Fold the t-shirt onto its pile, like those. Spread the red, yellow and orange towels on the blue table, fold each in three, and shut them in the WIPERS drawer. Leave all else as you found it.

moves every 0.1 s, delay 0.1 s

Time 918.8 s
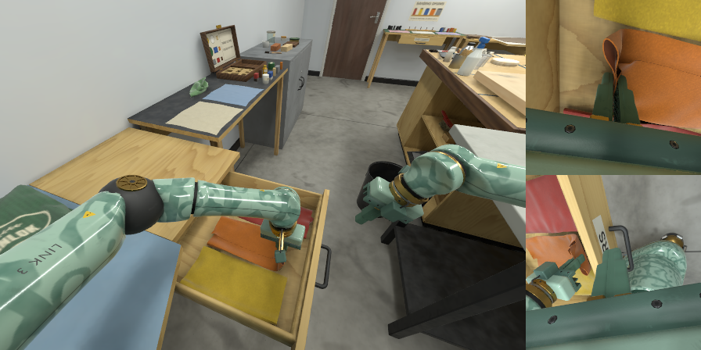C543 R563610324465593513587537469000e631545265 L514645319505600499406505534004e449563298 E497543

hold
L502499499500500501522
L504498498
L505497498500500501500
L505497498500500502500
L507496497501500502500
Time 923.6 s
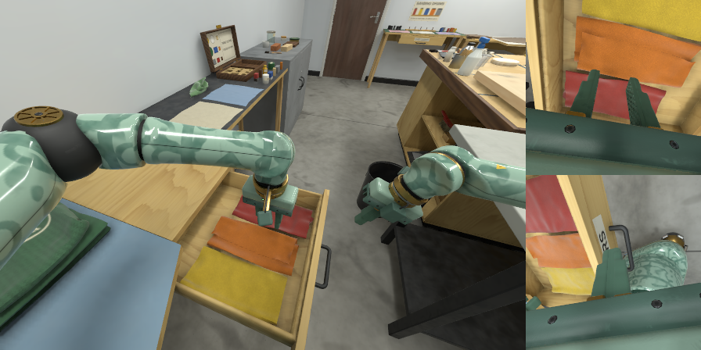C543 R563611324464592513587538469000e631545265 L503607319500600500406499534049e436537301 E497543

R491511493501500503500 L483482491500500500536
R490513492501500503500 L479479489
R490513491501500503500 L477478488
R489513491501500504500 L475479487499500500500
R490513492502500504500 L475480487
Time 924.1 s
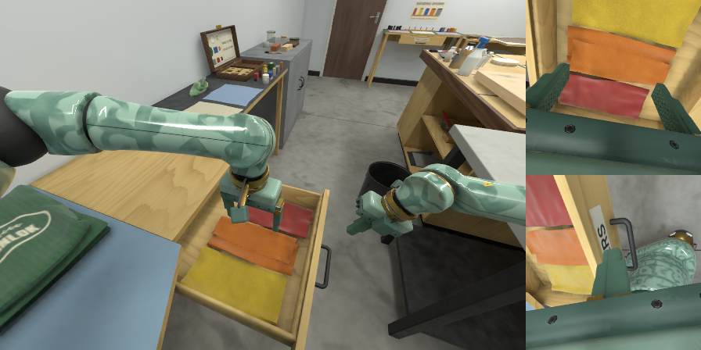C543 R558618320459590514585543469000e631548265 L493596313500600501406500534101e425529299 E497543

R490512492502500503500e499502501 L475481487
R491511493501501503500 L474482487
R491510494501501503500 L473484486
R491511494501500503500 L473486485
R492510495 L473487485
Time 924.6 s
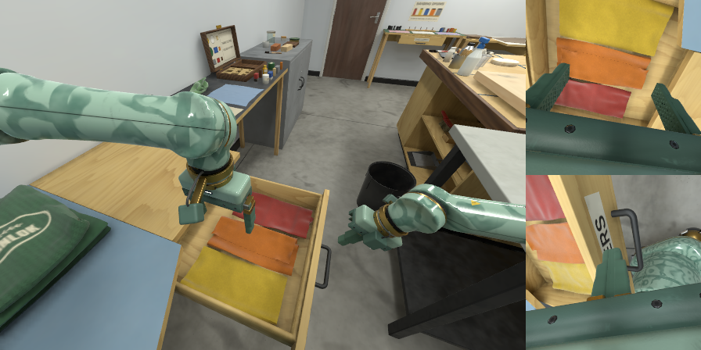C543 R553625316454587516582549470000e631550265 L479587306501600500406500534101e411522292 E497543

R492509495501500502500 L472487486
R492508495501500502500 L472487485
R492508495501500502500 L472488484
R493509496501500502500 L471489484
R493508496500500502500 L470489485
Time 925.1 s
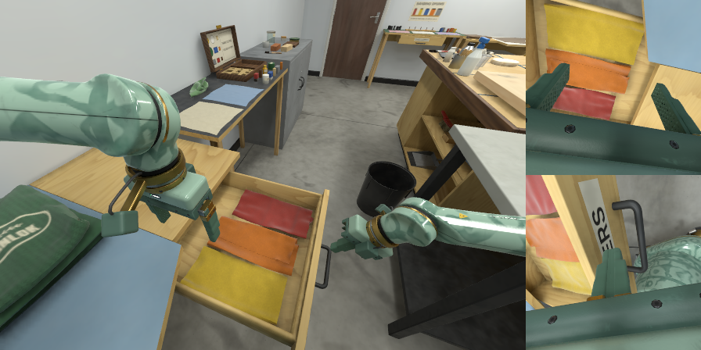C543 R548630314451585517580552471000e630554266 L464581298501600500406500534101e396517282 E497543

R494507497501500502500 L470490484
R494507497501500502500 L470491483
R494506497 L472493484
R495505498501500501500 L474495486
R497503499 L479496489
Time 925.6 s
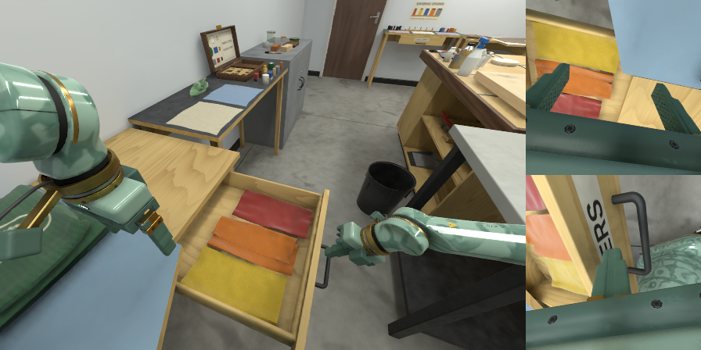C543 R545634313448584518578555471000e629556267 L449576289501600500406501534101e381518268 E497543

R498502499500500501500 L486497492
L493499496
hold
L499500500500500501500
hold
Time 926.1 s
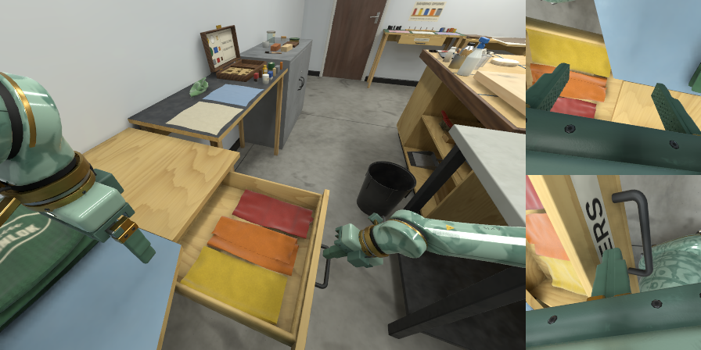C543 R544635312447583518578556471000e628557268 L444575286501600500406501534101e376519261 E497543

hold
R498500501501500500500
R495500502
R494500502
R495500501
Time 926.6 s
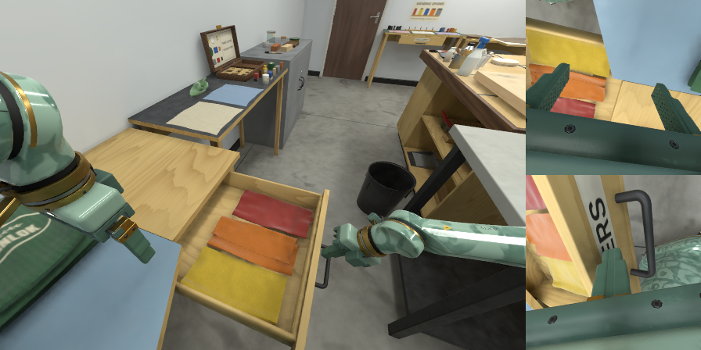C543 R543635313447583519578556472000e628558268 L444575287500600500406500534101e376519261 E497543

R495499501501500501500
R495499502
R493499502
R491499503
R489499504501500501500
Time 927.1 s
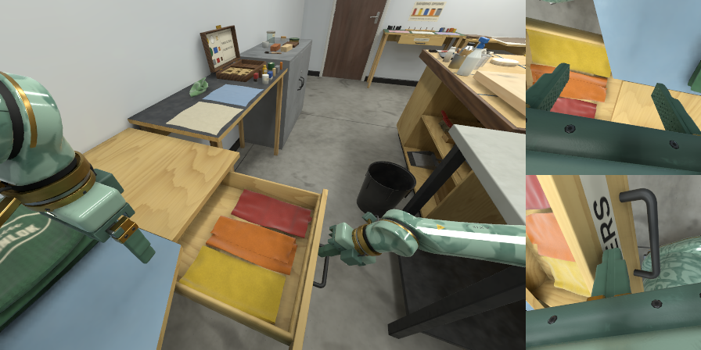C543 R540635314447582520577557472000e626559270 L444575287500600500406500534101e376519261 E497543

R488499504501500502500
R487499505
R484499506
R482499507501499502500e490504513
R480499507e488504514
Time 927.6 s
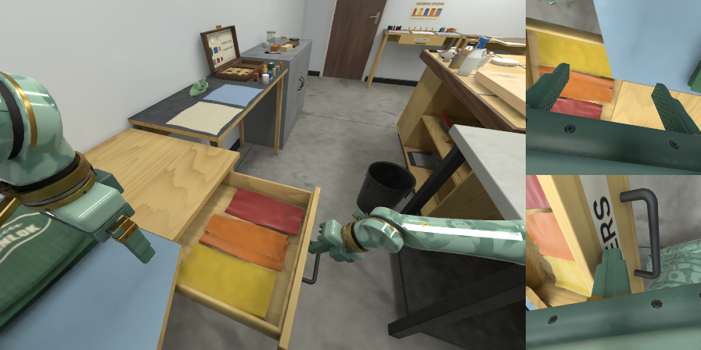C543 R533635316445581520576558472000e623561274 L444575287500600500406500534101e376519261 E497543

R478499508501500502500e487506513
R477499508501500503500e486508512
R478499508501500503500e487508512
R478499508501500502500e486507512
R478499508501500502500
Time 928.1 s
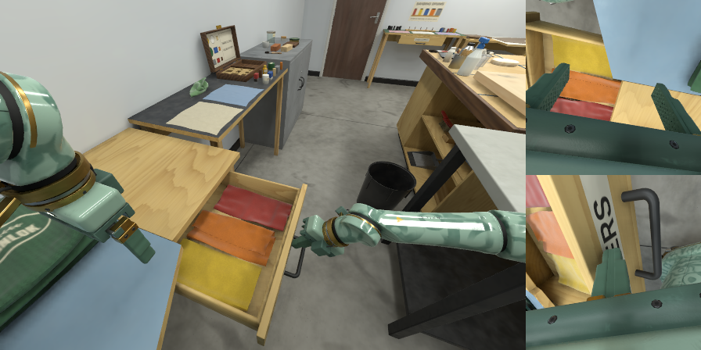C543 R522635320442579521574562473000e616564281 L444575286500600500406500534101e376519261 E497543

R478499508501500502500
R478499508501500503500
R478499508
R478499508501500502500
R478499508502500502500
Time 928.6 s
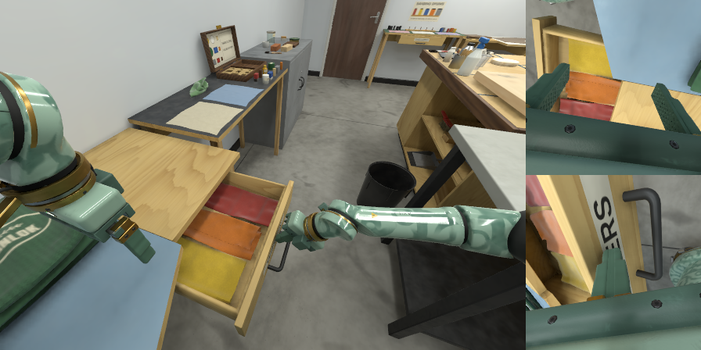C543 R510635325440577522572564474000e608569287 L444575287500600500406500534101e376519261 E497543

R478499508502500503500e484505510
R478499508
R478499508501499502500
R478499508501499502500
R478499508501500503500
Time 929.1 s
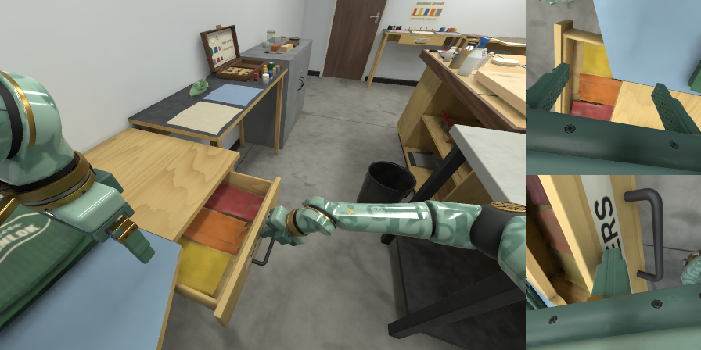C543 R498635329437574523570567475000e599572292 L444575286500600500406500534101e376519261 E497543

R478499508
R478499508501500502500
R478499508501500502500
R478499508501500503500
R478499508e481502506
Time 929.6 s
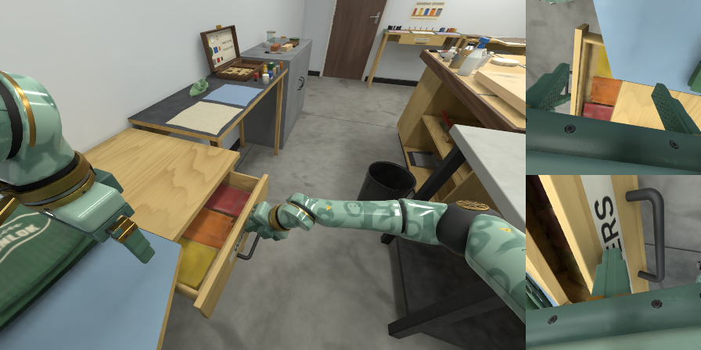C543 R487635333434572524567570476000e589575295 L444575286500600500406500534101e376519261 E497543

R478499508501500502500e481501506
R478499508502500502500e481503504
R478499508501500503500e481504503
R479499508501500503500
R479499508
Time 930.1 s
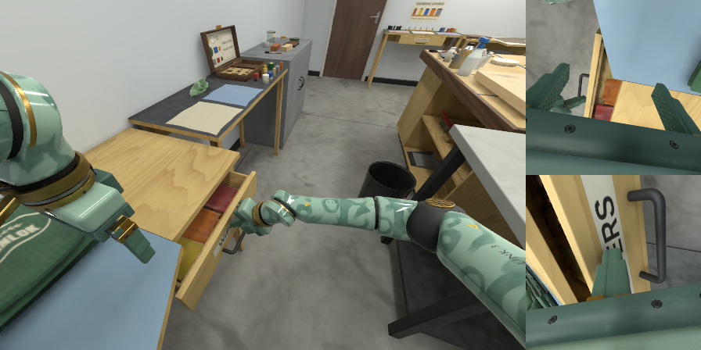C543 R475635338431568525564573477000e578577298 L444575286500600500406500534101e376519261 E497543

R480499507501500502500
R482499507
R485499506501500502500
R487499505
R488499504501500501500
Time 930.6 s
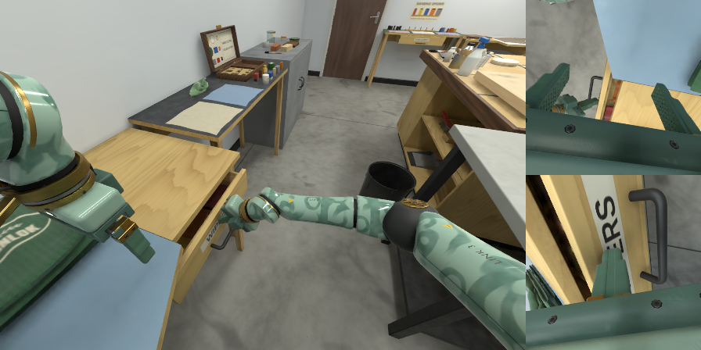C543 R465635341429566526562575477000e568578299 L444575286500600500406500534101e376519261 E497543

R490499504501500501500
R492499503
R493499503
R494499502
R496499501501500501500
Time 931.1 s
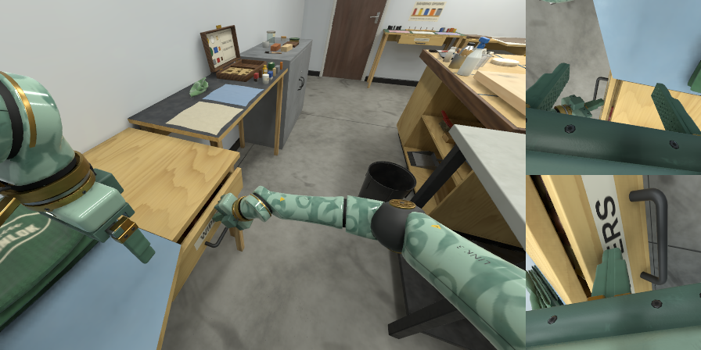C543 R461635343429565526562576478000e563579299 L444575286500600500406500534101e376519261 E497543

hold
hold
hold
R498499501
R497499501
R496499501
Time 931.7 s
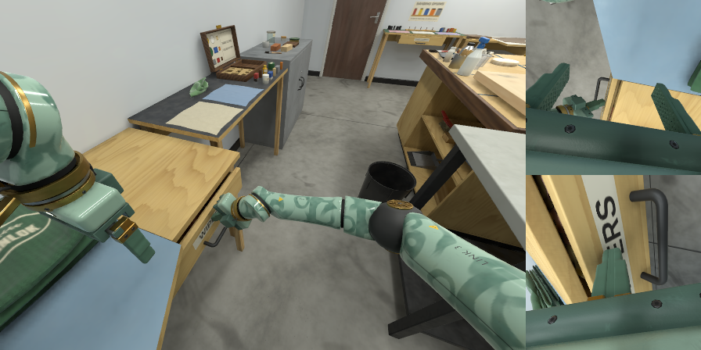C543 R460635343429565526561576478000e562579299 L444575286500600500406500534101e376519261 E497543

R496499501
R496499501
R497499501
R496499501
R496499502
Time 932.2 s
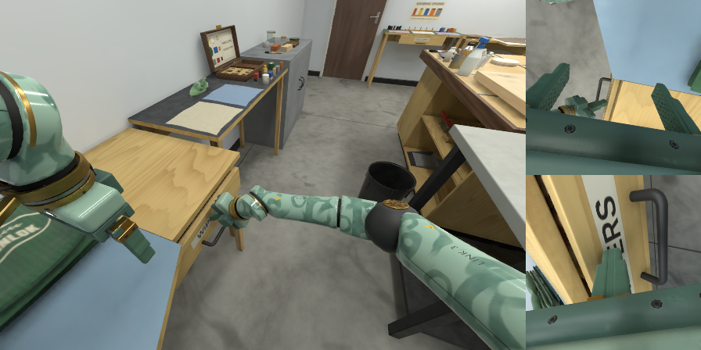C543 R458635344429565526561576478000e560579299 L444575286500600500406500534101e376519261 E497543

R496499502
R496499501
R497499501
R496499501
R496499502
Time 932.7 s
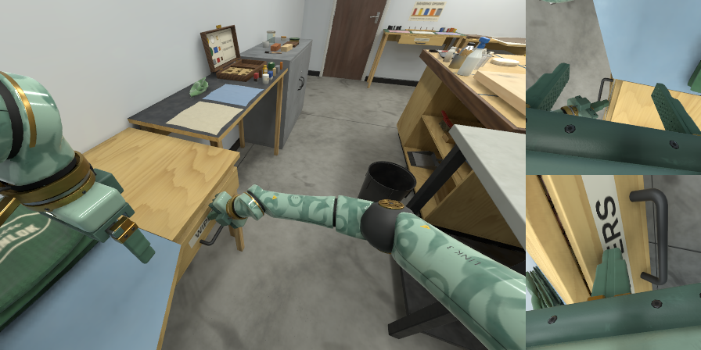C543 R456635344429565526561576478000e558579299 L444575286500600500406500534101e376519261 E497543

R496499502
R497499501
R497499501e496496502
R496499502
R496499502
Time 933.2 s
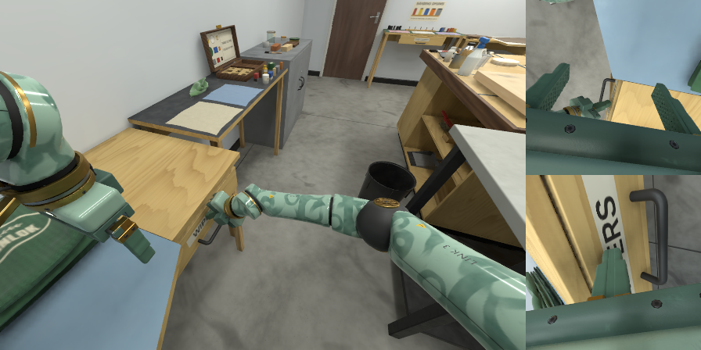C543 R454635345429565526561576478000e556578299 L444575286500600500406500534101e376519261 E497543

R496499501
R496499501
R496499501
R497499501
R497499501
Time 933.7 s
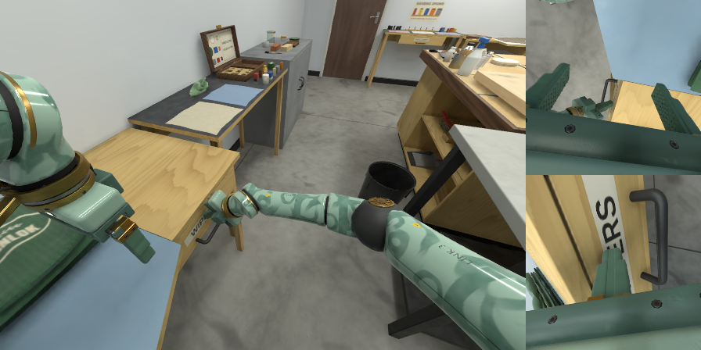C543 R453635345429565526561576478000e554578299 L444575286500600500406500534101e376519261 E497543

R496499502
R496499502
R500500500500500500500
hold
hold
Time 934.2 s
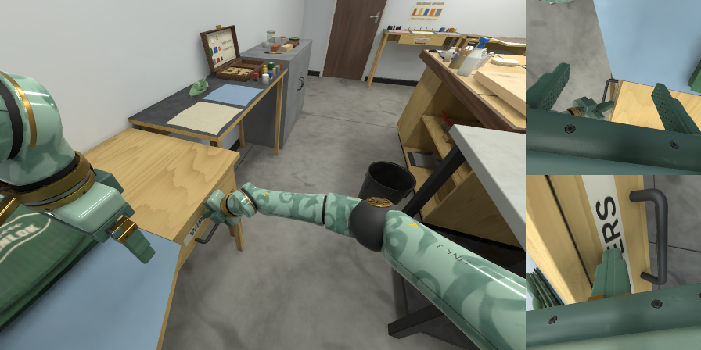C543 R452635346429565526561576478000e552577299 L444575286500600500406500534101e377519261 E497543

hold
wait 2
R506498498500500500540
R512497496500500500540
R517492494500500500540
R522490491500500499540
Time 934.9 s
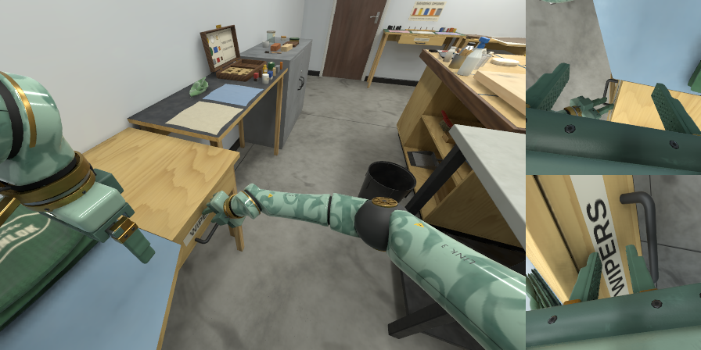C543 R455635345429566526562575477039e556578299 L444575286500600500406500534101e376519261 E497543

R528492489499500497540
R531485489499500496521
R533487489497500493500
R532486489496500492500
R531484489496499492500e524475505
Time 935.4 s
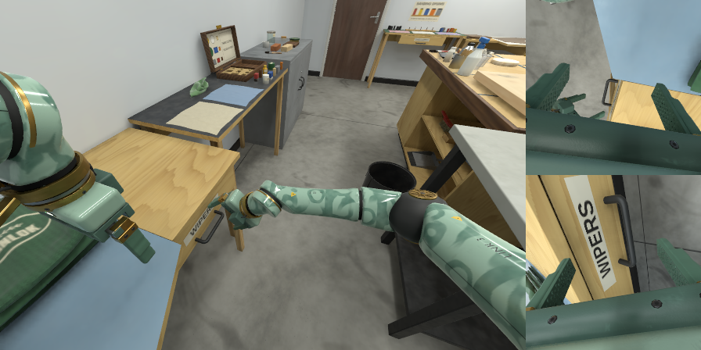C543 R470629340434571525566571476100e571573301 L444575287500600500406500534101e376519261 E497543

R531482490497499492500
R531480490497500491500
R531479490496500491500
R530479490496500491500
R529480490496500491500
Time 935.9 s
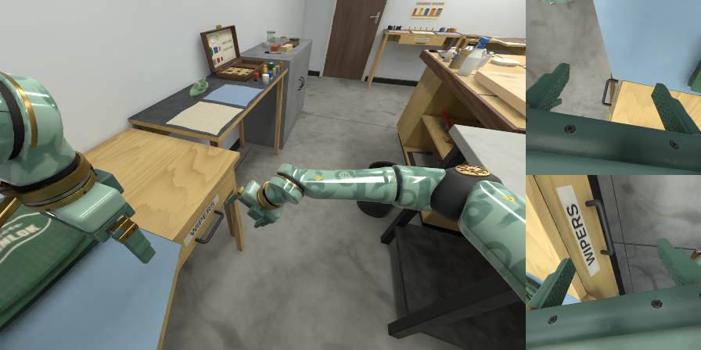C543 R486619335445581521576559473100e584560303 L444576287500600500406500534101e376519261 E497543

R529480490496500491500
R529479490496500491500
R529478490496500491500
R529478490496500491500
R528477491496500491500e513473495
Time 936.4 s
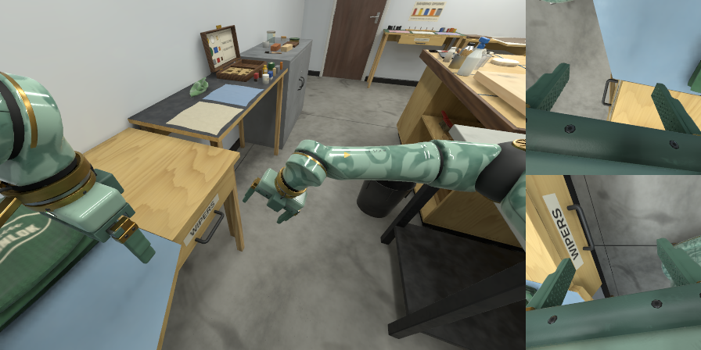C543 R501608330458589516584545470100e593547302 L444576287500600500406500534101e376519261 E497543

R527477491496500491500e511473495
R525478491497500492500e510477494
R523480492497500493500
R518484493497500494500
R513489495498500495500
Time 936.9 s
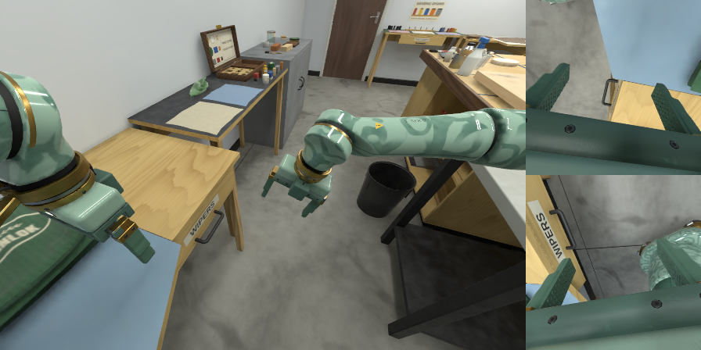C543 R514596326471595511590531468100e599535298 L444575286500600500406500534101e376519261 E497543

hold
R502498499499500499500
hold
hold
hold
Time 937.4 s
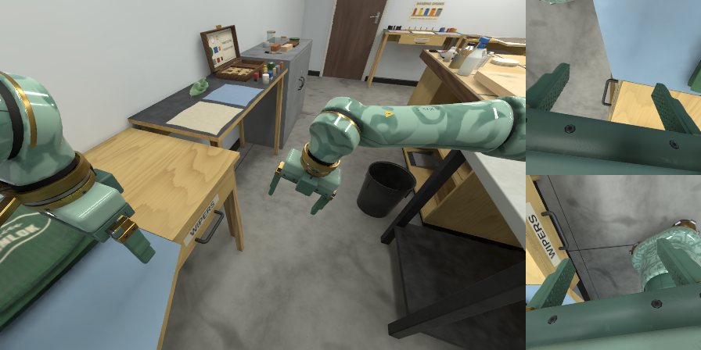C543 R518593325475596509591526467100e600532298 L444575286500600500406500534101e376519261 E497543

hold
hold
hold
hold
hold
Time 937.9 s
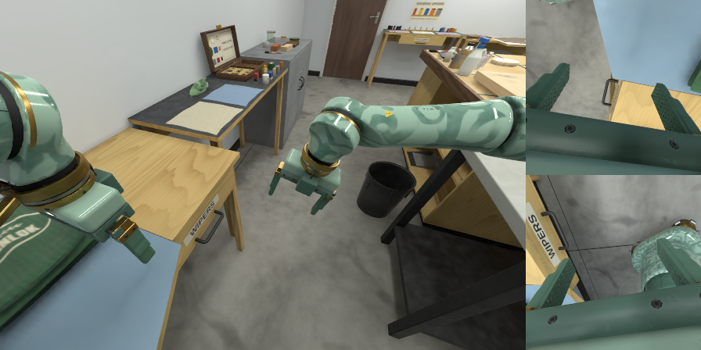C543 R518593325475597509591526467100e600532298 L444575286500600500406500534101e376519261 E497543

hold
hold
hold
hold
hold
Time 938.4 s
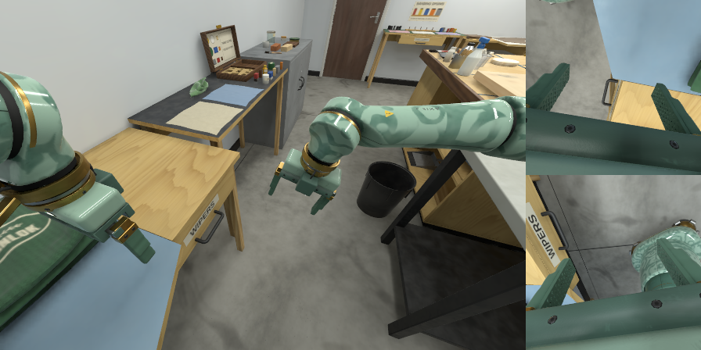C543 R518593325475597509591526467100e600532298 L444575286500600500406500534101e376519261 E497543

done
